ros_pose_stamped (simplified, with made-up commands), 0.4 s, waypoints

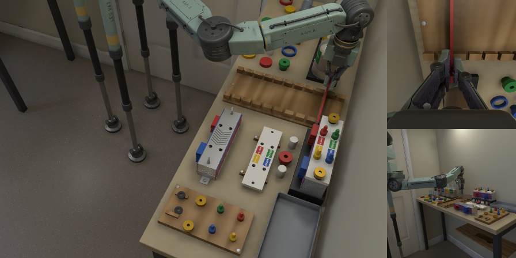R 811 206 80, 0 0 -100, -90 -44 0, 4. Base. Camera 1169 -644 889, -48 40 -78, 65 76 -1
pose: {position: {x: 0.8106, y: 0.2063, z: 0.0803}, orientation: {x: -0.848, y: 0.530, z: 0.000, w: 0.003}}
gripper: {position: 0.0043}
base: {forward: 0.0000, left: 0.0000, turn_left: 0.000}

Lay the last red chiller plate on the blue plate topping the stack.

pose: {position: {x: 0.8074, y: 0.2021, z: 0.1142}, orientation: {x: -0.847, y: 0.530, z: -0.021, w: 0.030}}
gripper: {position: 0.0001}
base: {forward: 0.0000, left: -0.0002, turn_left: 0.000}
